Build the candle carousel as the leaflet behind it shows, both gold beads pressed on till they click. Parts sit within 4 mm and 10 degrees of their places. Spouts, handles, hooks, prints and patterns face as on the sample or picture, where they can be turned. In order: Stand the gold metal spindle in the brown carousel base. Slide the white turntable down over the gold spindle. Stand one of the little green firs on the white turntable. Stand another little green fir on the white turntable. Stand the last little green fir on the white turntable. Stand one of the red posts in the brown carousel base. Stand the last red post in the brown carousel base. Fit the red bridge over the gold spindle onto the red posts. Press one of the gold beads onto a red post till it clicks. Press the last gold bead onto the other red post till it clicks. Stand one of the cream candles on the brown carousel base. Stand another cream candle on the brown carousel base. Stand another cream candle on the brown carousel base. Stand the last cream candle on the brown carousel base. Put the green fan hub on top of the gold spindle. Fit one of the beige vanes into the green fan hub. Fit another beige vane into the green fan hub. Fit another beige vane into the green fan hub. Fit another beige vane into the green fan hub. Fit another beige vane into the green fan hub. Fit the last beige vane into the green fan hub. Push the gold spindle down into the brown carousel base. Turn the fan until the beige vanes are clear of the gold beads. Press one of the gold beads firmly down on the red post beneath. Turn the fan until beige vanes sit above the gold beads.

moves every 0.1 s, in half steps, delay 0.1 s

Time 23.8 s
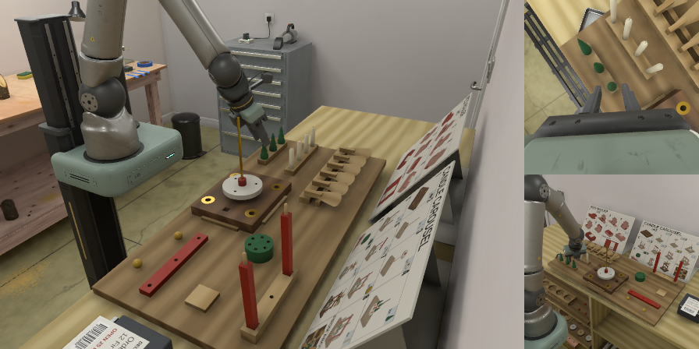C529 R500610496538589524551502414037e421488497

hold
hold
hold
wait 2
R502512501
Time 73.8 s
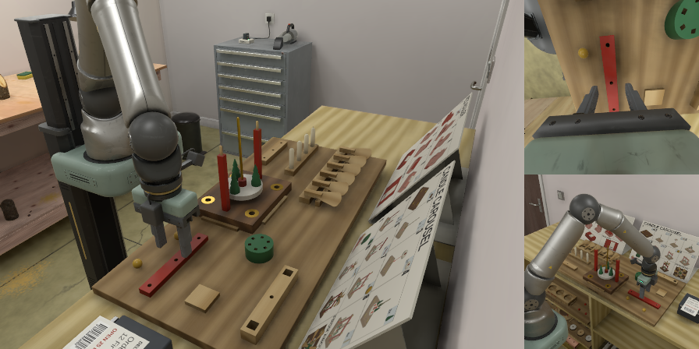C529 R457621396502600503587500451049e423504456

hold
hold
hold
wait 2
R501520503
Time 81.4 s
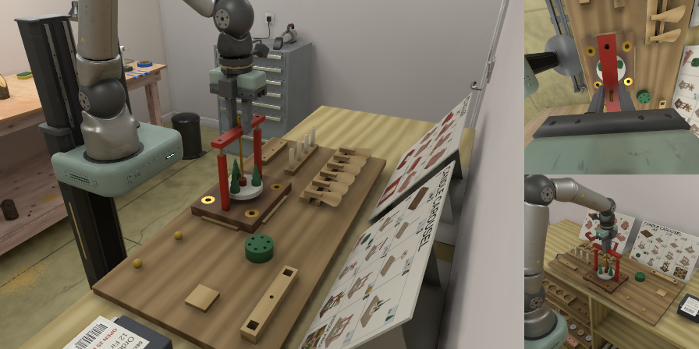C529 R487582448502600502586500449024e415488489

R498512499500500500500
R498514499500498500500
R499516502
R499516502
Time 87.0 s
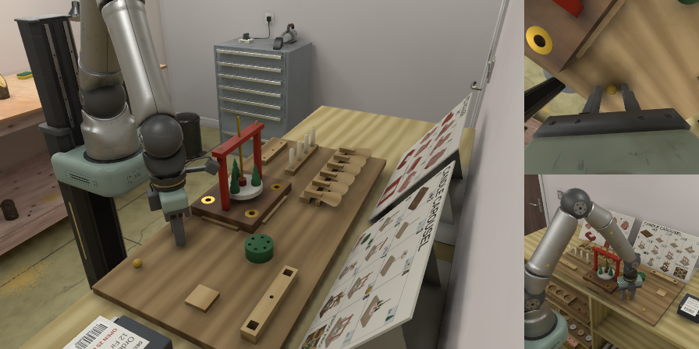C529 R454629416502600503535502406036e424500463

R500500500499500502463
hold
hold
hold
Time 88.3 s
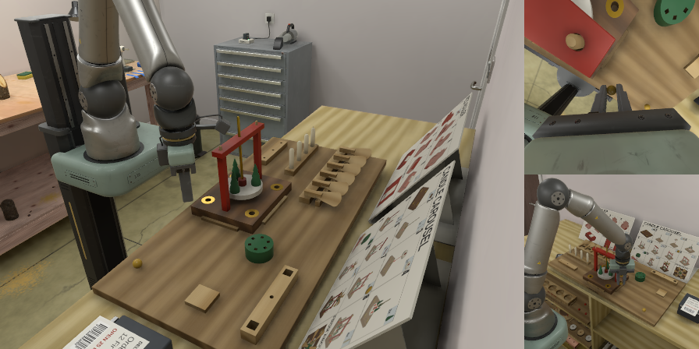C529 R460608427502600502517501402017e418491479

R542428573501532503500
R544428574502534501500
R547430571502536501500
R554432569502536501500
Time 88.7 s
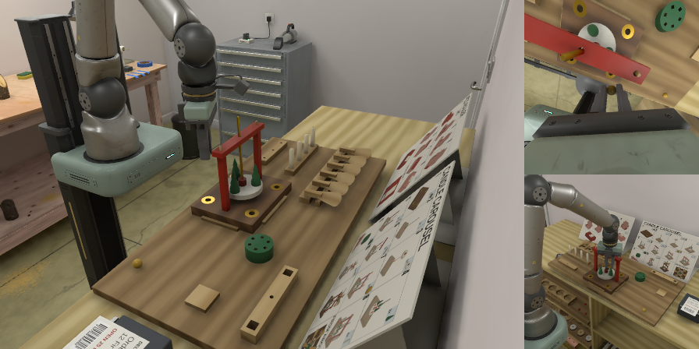C529 R470592443501600502492502400017e411487491

R560436565502536501500
R571442559502534501500
R578450553502534501500
R575470545502532501500
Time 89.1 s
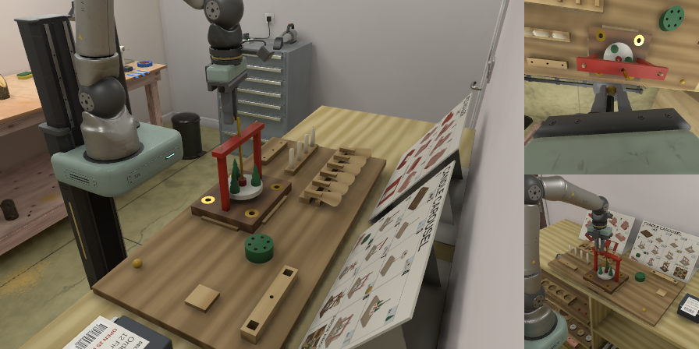C529 R482579455501600502469502405017e409486496

R562490534500526500500
R540514518501514498500
R520530508501506498500
R506524502
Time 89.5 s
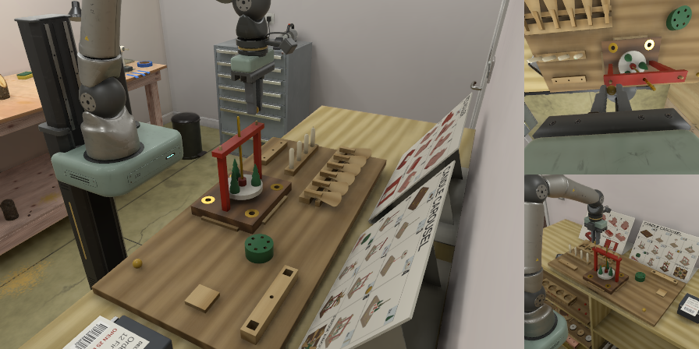C529 R495578463501600503452503412017e416487495

hold
hold
hold
hold
hold
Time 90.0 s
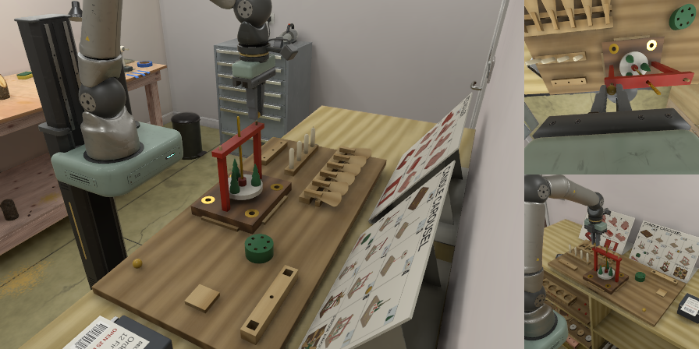C529 R496580463501600503451503413017e418488495

hold
R500502500
R500506500
R501510498
R501512498
R500512500
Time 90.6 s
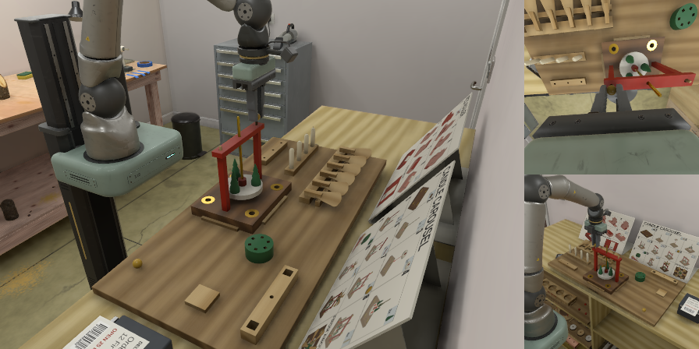C529 R496581463501600503451503413017e418488495

R499512502
R500512500
R500512500
R500510500
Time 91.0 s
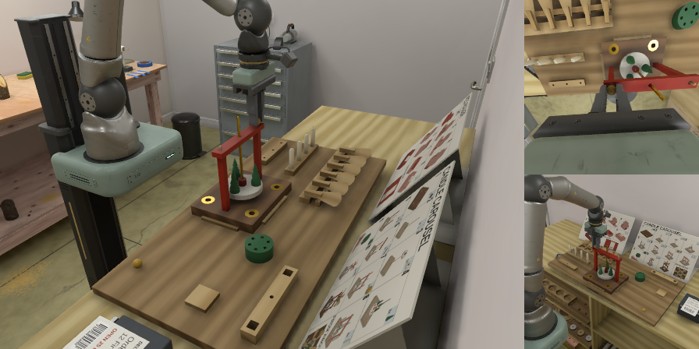C529 R496584463501600503451503413017e419488494

R500516500
R500520500
R500520500
R500522500
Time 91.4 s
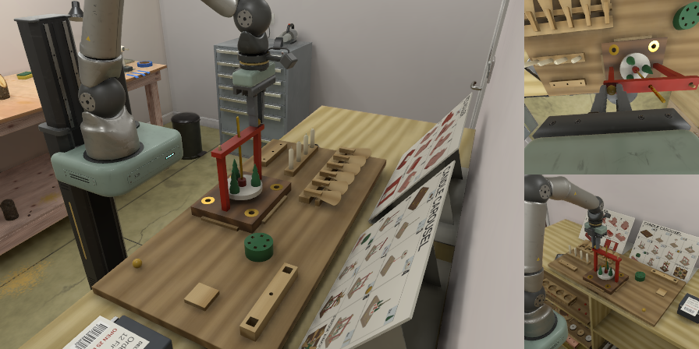C529 R496584463502600503451503413017e419488494

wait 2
R500524500
R500528500
R498530499
hold
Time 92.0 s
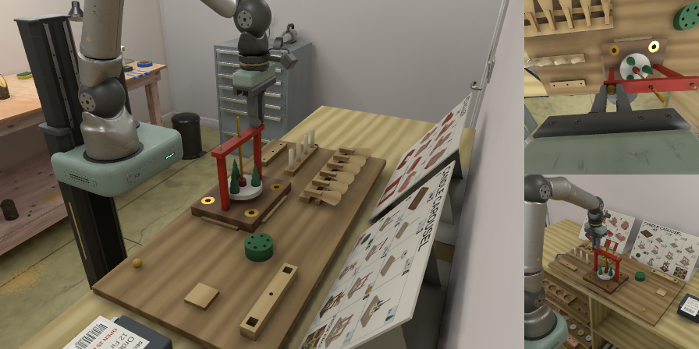C529 R496584463502600502451503413017e420488494

R497528501
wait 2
R498514499
R498502499
R498498499
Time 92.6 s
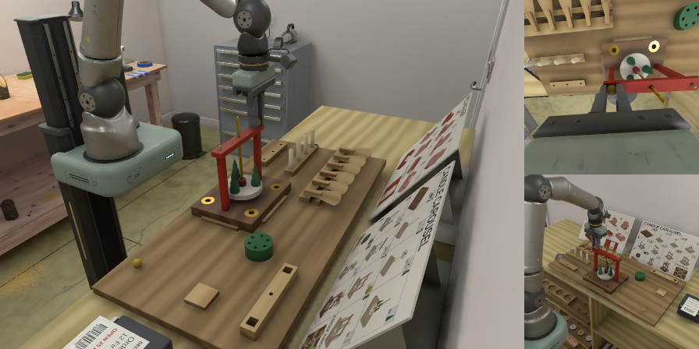C529 R496585464502600502451503413017e419488494

R498498499501502503513
R500500500
R502500501500500500500
hold
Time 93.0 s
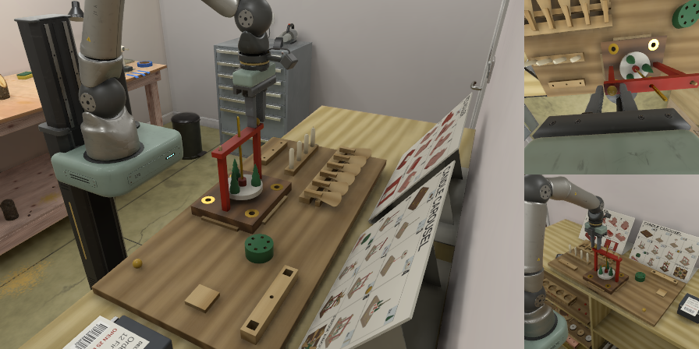C529 R496584463501600503451503413030e420488494

hold
hold
R498478499
R494456498
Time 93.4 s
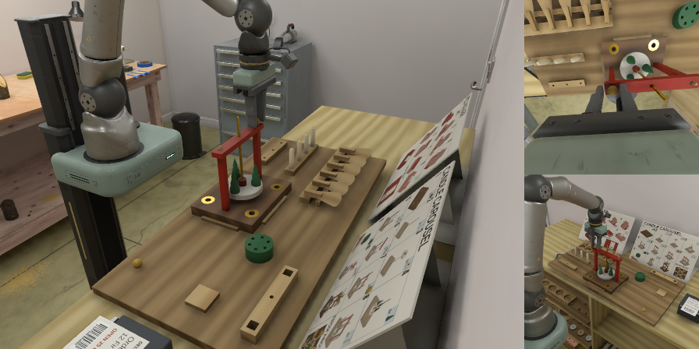C529 R496584463501600503451503413030e419488494

R478458491
R458474481500502500508
R436498466
R423520451
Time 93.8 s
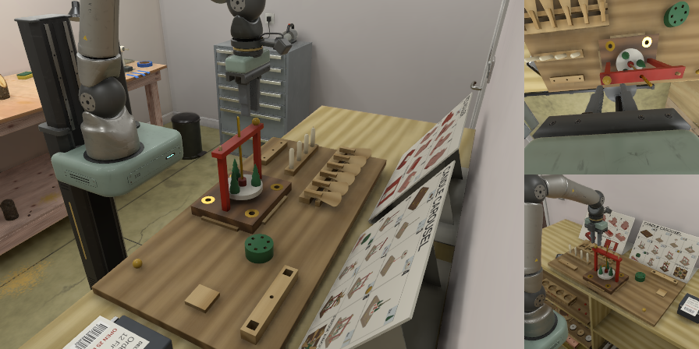C529 R491576461501600503450503413036e413487496

R424532437
R430538427
R434540422
R440542420
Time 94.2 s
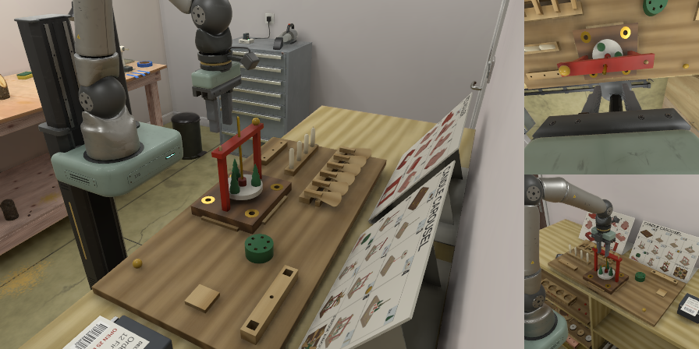C529 R475582448501600503450503413038e408486495

R442542418
R442544418
R442544418
R445544417
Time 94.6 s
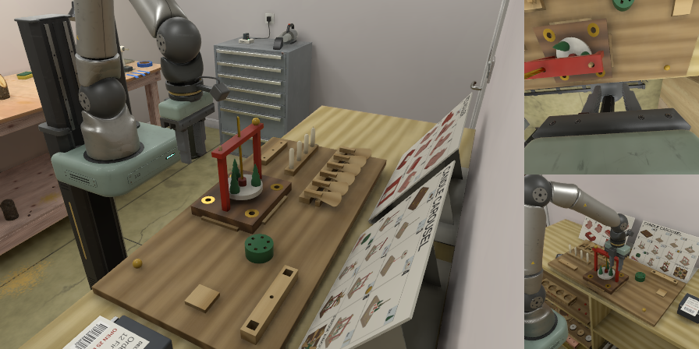C529 R462591430501600503450503413038e411487489

R445544417
R444546419
R443548421498498499500
R448552421
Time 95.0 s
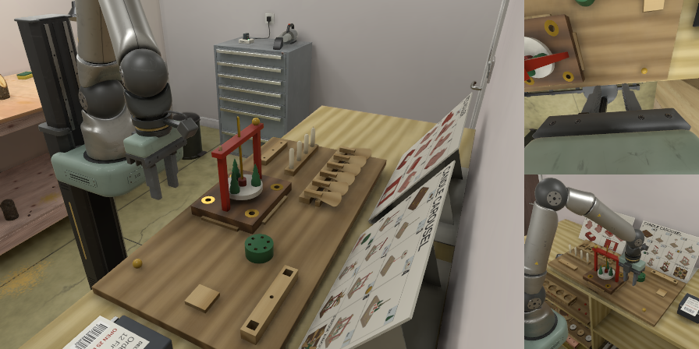C529 R449601413501600503450503413038e416491477

R453558429e522532435
R459562440
R476558464
R489548485
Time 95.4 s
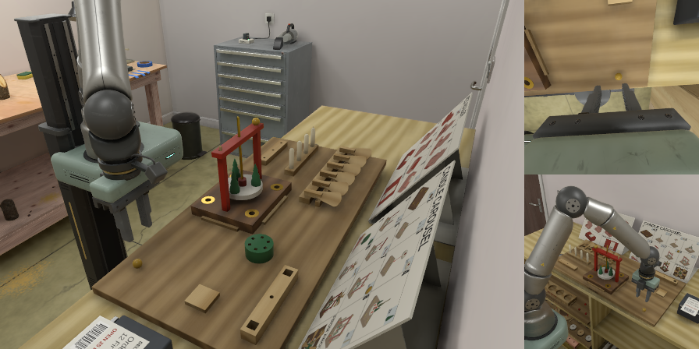C529 R439614397501600503451503413038e420498463

R499528497
hold
hold
hold
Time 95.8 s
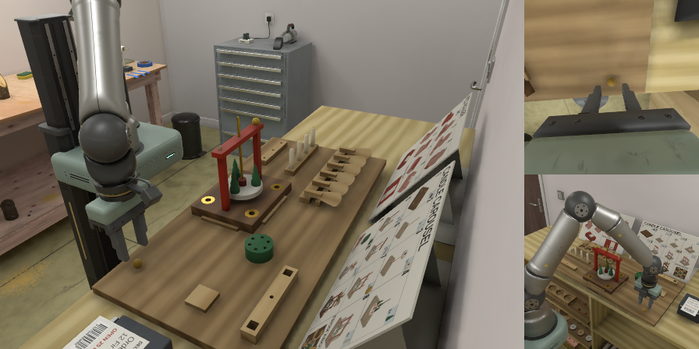C529 R438621395502600502451503413038e421501458

hold
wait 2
R500510500
R502522501
R502532501
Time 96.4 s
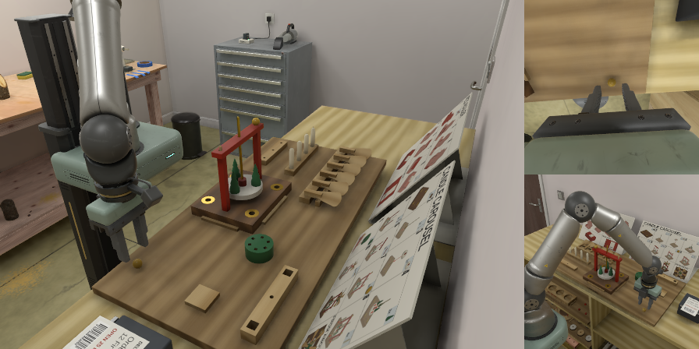C529 R438622395501600502451503413038e421501458

R500536500
R500530500
R500522500
hold
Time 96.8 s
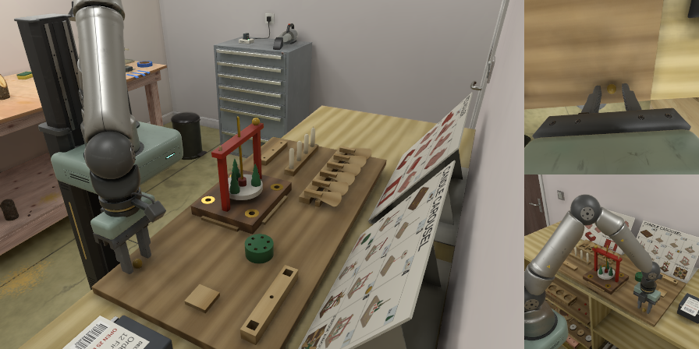C529 R438629395501600503451503413038e423504455

hold
R500500500500500500462
hold
hold
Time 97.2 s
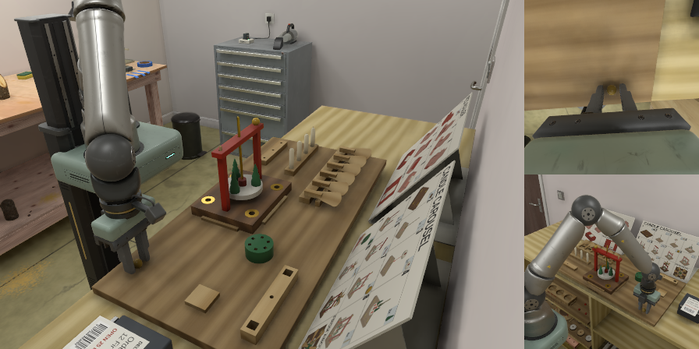C529 R438630395501600502451503413017e423505454

hold
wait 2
R501480503
R507456505
R519434516
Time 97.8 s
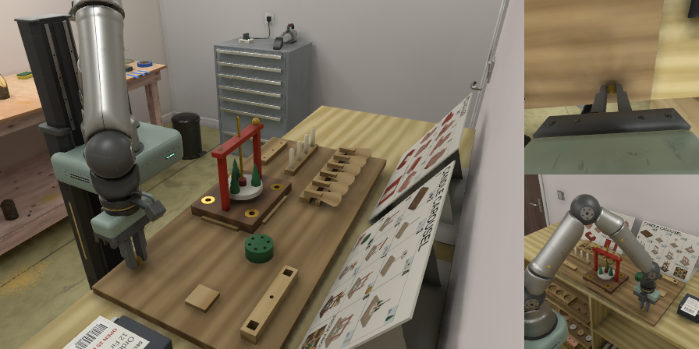C529 R438627396501600502451503413017e423504455

R533422531
R544420541
R549424545
R552428547
